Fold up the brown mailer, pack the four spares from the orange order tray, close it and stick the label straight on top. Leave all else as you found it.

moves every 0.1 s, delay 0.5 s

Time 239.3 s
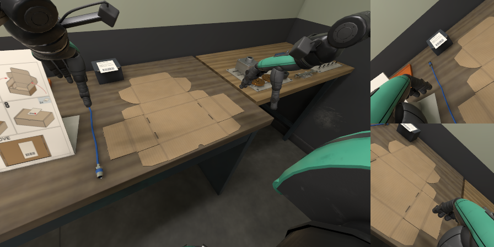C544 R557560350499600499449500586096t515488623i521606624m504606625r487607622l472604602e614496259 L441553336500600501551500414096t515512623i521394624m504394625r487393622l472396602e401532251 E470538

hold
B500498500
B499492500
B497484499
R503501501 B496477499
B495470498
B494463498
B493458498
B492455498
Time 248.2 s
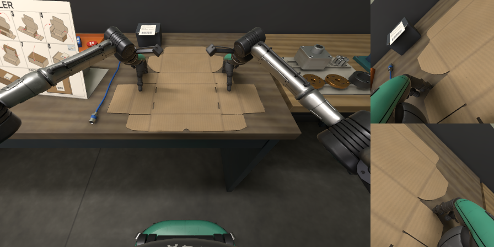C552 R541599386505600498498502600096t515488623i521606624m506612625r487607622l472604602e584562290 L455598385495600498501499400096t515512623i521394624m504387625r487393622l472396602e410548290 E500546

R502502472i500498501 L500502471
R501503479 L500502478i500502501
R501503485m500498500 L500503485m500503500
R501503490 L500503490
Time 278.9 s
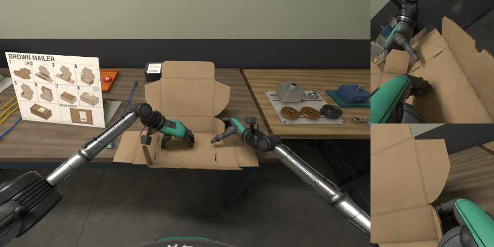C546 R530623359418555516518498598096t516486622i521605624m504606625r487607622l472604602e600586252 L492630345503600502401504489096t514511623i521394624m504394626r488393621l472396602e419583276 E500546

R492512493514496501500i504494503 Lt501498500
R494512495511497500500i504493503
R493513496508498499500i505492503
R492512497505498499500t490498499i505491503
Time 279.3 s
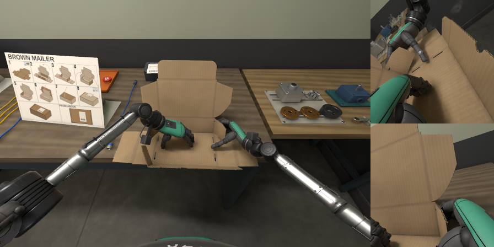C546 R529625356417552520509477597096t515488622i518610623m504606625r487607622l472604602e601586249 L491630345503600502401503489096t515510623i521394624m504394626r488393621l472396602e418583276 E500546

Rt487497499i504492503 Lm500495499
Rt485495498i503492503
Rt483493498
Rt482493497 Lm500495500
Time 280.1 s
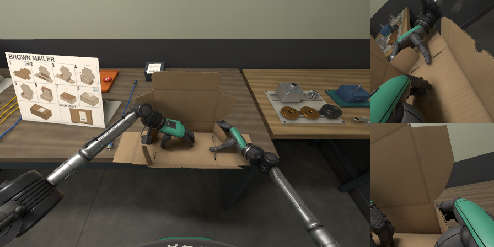C546 R529627354415545528507459591096t528491623i522607624m504606625r487607622l472604602e583598240 L492630345502600502401503489096t515509623i521394624m503393625r488393621l472396602e419583276 E500546

hold
Rt477496496
Rt478495496
Rt480495496 Lm501496500
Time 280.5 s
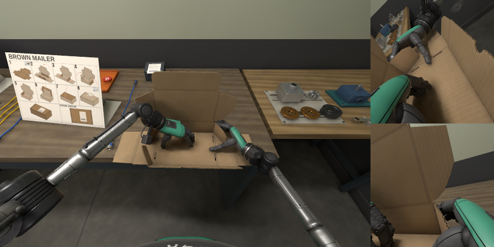C546 R529627355415545528508459591096t527491624i522606624m504606625r487607622l472604602e583598240 L492630345502600502401502489096t516509623i521394624m503393625r488393621l472396602e419583276 E500546

Ri502491503
Rt482494496
Lm501497500
Rt483493496
Rt484492496
Rt486492496 Lm501497501
Rt487491496
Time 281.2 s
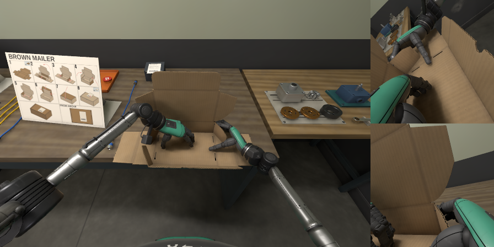C546 R528626355415545528509459591096t526491623i521606624m504606625r487607622l472604602e583598240 L492630345503600502401503488096t516509623i521394624m504393625r488393621l472396602e419583276 E500546

Ri502492503
Rt486490495
Lm501497501
Rt486489495 Lt499499501
Rt485489495
Rt485488495 Lm500498500
hold
Rt485487494 L499505499498497501500
L498500500499492498500t499498500
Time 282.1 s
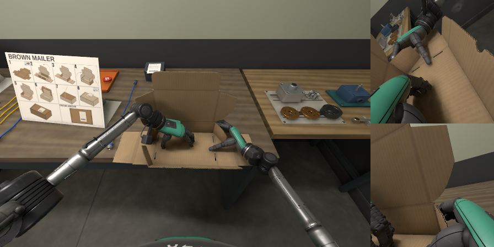C546 R528627355415545529508458591096t528490623i521606624m504606625r487607622l472604602e582598240 L492630345503600502401503488096t516509623i521394624m504393625r488393621l472396602e419583276 E500546

Rt486487493 L496493502500488494500
Rt485489494 L495485503501485492500t499498500m500501500
Rt484490495i500499500 L495480503502484491500t500502500m500502500
Rt485491496i500501500 L496479502502484490500t500504500
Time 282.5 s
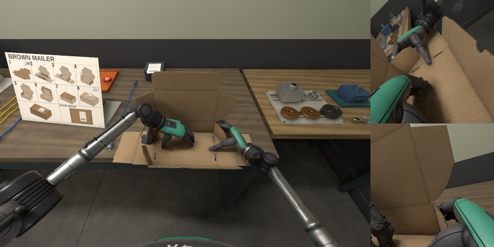C546 R528627355415545529508458590096t528490623i521605624m504606625r487607622l472604602e582598240 L492630345503600502401503488096t516509623i521394624m504394625r488393621l472396602e419583276 E500546

Rt485492497i500502499 L495479502503483490500t500504500
Rt486492497i500502499 L494479503503483490500
Rt486493497i500502499 L493479503503483490500l497499499
Rt486495498i500502499 L493479503502484490500
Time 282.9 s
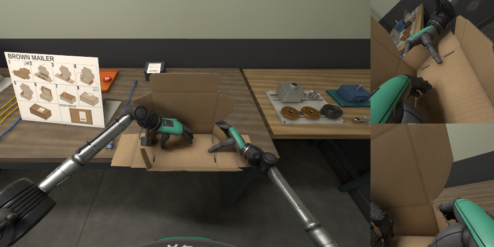C547 R527627354415545528508459591096t531485621i523600626m504606625r487607622l472604602e582598239 L491627345510599503404510473096t515507623i521394624m504391626r488393621l472396602e415584271 E500546

Rt485496499i500502499 L493479502503484490500l496498499
Rt483497499i500502499 L493479501503483490500l497497499
Rt482498500i500502499 L493479501503483490500
Rt481499500i501503499 L493479503503484491500l498496498
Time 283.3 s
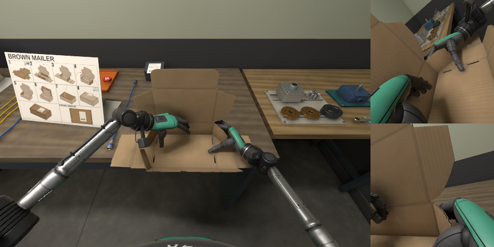C547 R527627354415546527507459591096t532482620i522602625m504606625r487607622l472604602e582598240 L489618346522597511416525453096t515512623i521394624m504393626r488393621l474397603e410586263 E500546

Rt480500500 L493480504503484491500
L493481506503483491500
Rt480500500 L492483510503483491500e524517482
Rt480499499 L492485515503484491500l501501500
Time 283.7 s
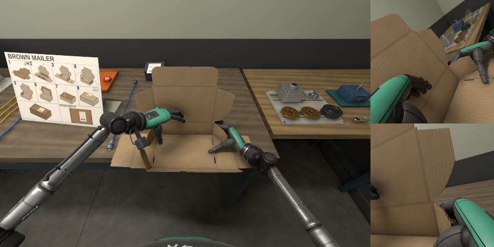C547 R527627354415546527507459591096t533482620i521604625m504606625r487607622l472604602e583598240 L487608347533592521434538436096t515512623i521394624m504393626r488393621l472397603e407588254 E500546

Rt479498499 L494492524503485492500r499499500
Rt478498499 L496501532502488494500
Rt477499499 L498510540502492497500
Rt476500499i503497501 L499516544501494498500r498497500
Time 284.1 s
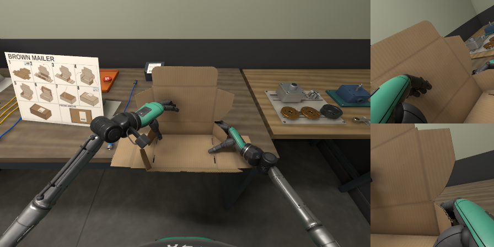C547 R527627354415546526506460591096t532484621i521606624m504606625r487607622l472604602e583598240 L484599349539586534457550424096t515512623i521394624m504393626r488393621l471394602e410593246 E500546

Ri504495502 L500517539
Rt473501499i505493503 L500514529r498497499
Rt473502500i505491504 L499504507r498497499
Ri506490504 L497494484
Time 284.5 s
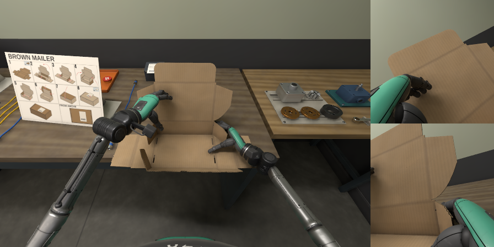C546 R527627354415546526507460591096t532484621i519609623m504606625r487607622l472604602e583598240 L481595358540579546480556420096t515512623i521394624m504393626r488395622l472398604e422599245 E500546

Ri506490503 L491489466499499499500
Rt475503499i506490503 L484488458498499497500r499501500
Rt475502500i506491503 L473492458496498494500r500502500
Rt476502500 L464498461494498492500
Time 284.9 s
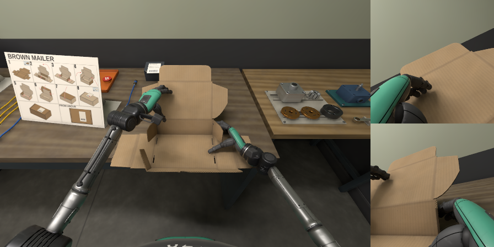C547 R528628354415546527508461592096t532482620i517611622m504606625r487607622l472604602e583598239 L481601374539578548485557420096t515512623i521394624m504393626r488393622l472398604e427597255 E500546

Rt476502500 L458506465492497490500r500501501
Rt477503500i502496501 L456512469490496488500r500501501
Ri501498501 L456516470489496487500
Ri500499501 L457518470489495486500r501501500e476479461
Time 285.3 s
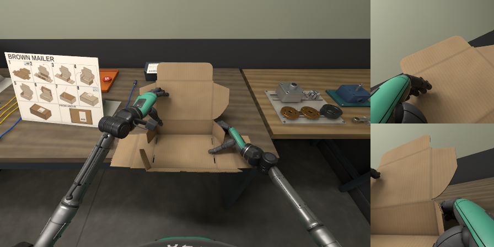C546 R528627354415546526507461592096t531483621i521606624m504606625r487607622l472604602e583598240 L477597363540578549487557419096t515512623i521394624m504393626r487391621l472398604e423599245 E500546

Rt478504501i500499501 L460521469488494485500
Ri499498501 L463522468488493485500
Rt479504501i499499500 L466525466489493486500
Rt479504501 L468528464489493486500
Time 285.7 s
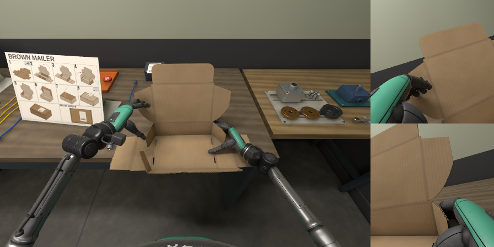C546 R528627354415546526507460592096t531484621i524602625m504606625r487607622l472604602e583598240 L461599347549576543499550413096t515512623i521394624m504393626r487392622l472398604e412595227 E500546

Ri499499500 L471531463490493486500e500480466
Rt479505501 L475533463491492487500
Ri499501500 L481533466492492490500
Rt479506502i500502499 L486532469494493492500
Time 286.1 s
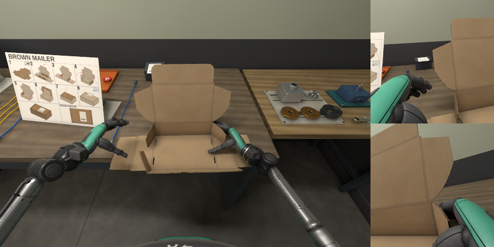C546 R527627354415546526507460591096t531485622i523604625m504606625r487607622l472604602e583598240 L445607334561570536515534407096t515512623i521394624m504393626r488393622l472398604e404586211 E500546

Rt479507502i500503499 L490528475496494494500
L494522482497495496500
Rt480507502i500503499 L497513490
Rt479507502 L499505497499499499500
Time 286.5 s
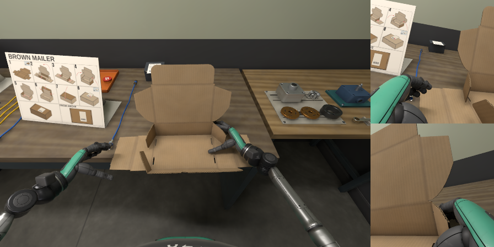C546 R528627354415546526507460591096t531484621i521603625m504606625r487607622l472604602e583598240 L433619318570562535531517406096t515512623i521394624m504393626r488393622l472398604e404578196 E500546

Rt478507502
Rt478508502i501501500
hold
Rt477508502
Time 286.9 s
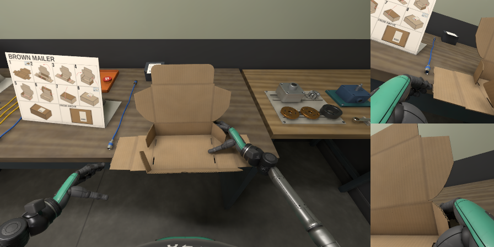C546 R527627354415546526506460591096t531486622i521604625m504606625r487607622l472604602e583598240 L429630307573558538541508409096t515512623i521394624m504393626r488393622l472398604e414578188 E500546

Ri501499501
Rt476508502 L500501502
Ri501498501
Ri501498501
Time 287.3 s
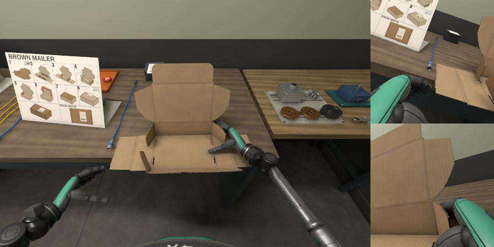C546 R527627353415546525506460591096t532486622i520607624m504606625r487607622l472604602e583598240 L428631306573557538542507409096t515512623i521394624m504393626r488393622l472398604e415579187 E500546

Rt473508501i501498501
Rt472508501
Rt471507500i501497501 L502505499
Rt472507500 L505515492500498500500
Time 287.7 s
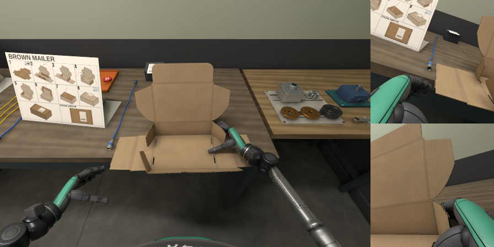C546 R527627353415546526506460591096t531487622i521607624m504606625r487607622l472604602e583598240 L428632306573557538542507409096t515512623i521394624m504393626r488393622l472398604e415579187 E500546

Rt471507500 L509521490500497500500
Rt469507499 L512520496500497500500
Rt469507499i502498501 L515513506500498500500
L516505516
Rt469507499i502498501 L514493519
